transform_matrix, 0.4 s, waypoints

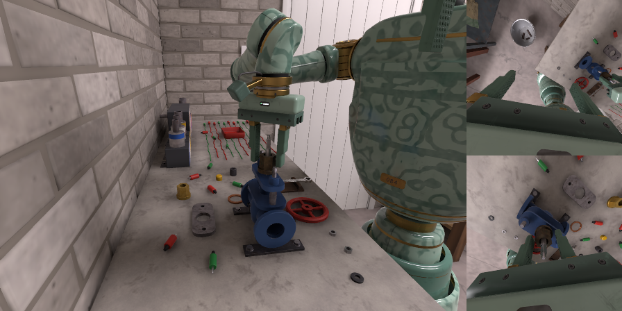R 497 -69 164, 1 0 -100, 48 -88 1, 43. L 513 231 356, 0 0 -100, 0 -100 0, 110. Base. Camera 771 288 334, -45 -82 -35, -88 48 0
right matrix: 0.879 0.477 0.006 0.497 0.477 -0.879 -0.003 -0.069 0.004 0.006 -1.000 0.164; gripper: 0.043
left matrix: 1.000 0.000 -0.001 0.513 0.000 -1.000 0.000 0.231 -0.001 0.000 -1.000 0.356; gripper: 0.110
base: 0.000 0.000 0.000

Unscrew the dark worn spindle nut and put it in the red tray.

right matrix: 0.849 0.529 0.004 0.497 0.529 -0.849 -0.002 -0.069 0.002 0.004 -1.000 0.164; gripper: 0.016
left matrix: 1.000 0.001 -0.001 0.513 0.001 -1.000 0.000 0.231 -0.001 0.000 -1.000 0.356
base: 0.000 0.000 0.001
